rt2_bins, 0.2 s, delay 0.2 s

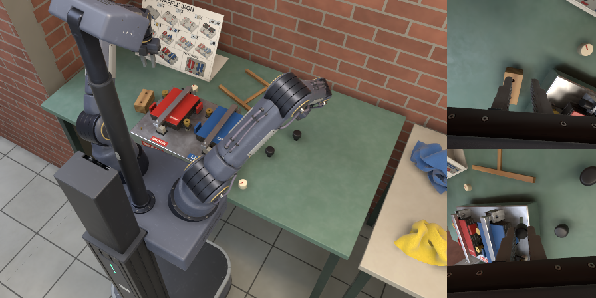R 507 -229 1013, 8 58 -81, -4 -81 -59, 18. L 511 367 988, 0 0 -100, 35 -94 0, 28. Base. Camera -464 -579 2096, 53 32 -79, 50 -86 -1

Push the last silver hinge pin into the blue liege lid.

0 127 144 107 193 122 138 255 128 128 128 128 128 128 191 128 128 128
